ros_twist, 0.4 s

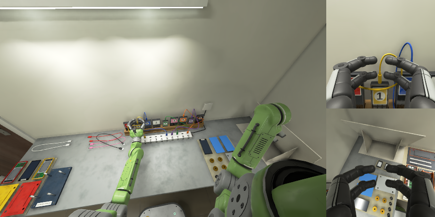R 357 -589 331, 16 -62 -77, -97 -26 0, 20, tips 19 -18 131, 18 18 131, -18 18 130, -18 -18 131. L 680 103 166, 98 -3 17, -3 -100 -2, 15, tips 19 16 130, 18 -15 130, -18 -15 130, -18 14 130. Base. Camera 114 -14 808, 71 -11 -69, -15 -99 0

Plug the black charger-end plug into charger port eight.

right_twist: {linear: {x: 0.000, y: 0.000, z: 0.000}, angular: {x: 0.00, y: 0.00, z: 0.00}}
right_gripper: {position: 0.020}
right_thumb: {thumb_x: 0.000, thumb_y: 0.000, thumb_z: 0.000}
right_index: {index_x: 0.000, index_y: 0.000, index_z: 0.000}
right_middle: {middle_x: 0.000, middle_y: 0.000, middle_z: 0.000}
right_ring: {ring_x: 0.000, ring_y: 0.000, ring_z: 0.000}
left_twist: {linear: {x: -0.024, y: 0.002, z: 0.005}, angular: {x: 0.00, y: 0.00, z: 0.00}}
left_gripper: {position: 0.017}
left_thumb: {thumb_x: 0.000, thumb_y: -0.006, thumb_z: -0.001}
left_index: {index_x: 0.000, index_y: 0.005, index_z: -0.001}
left_middle: {middle_x: 0.000, middle_y: 0.003, middle_z: -0.002}
left_ring: {ring_x: 0.000, ring_y: -0.004, ring_z: -0.001}
cmd_vel: {linear: {x: 0.000, y: 0.000}, angular: {z: 0.000}}
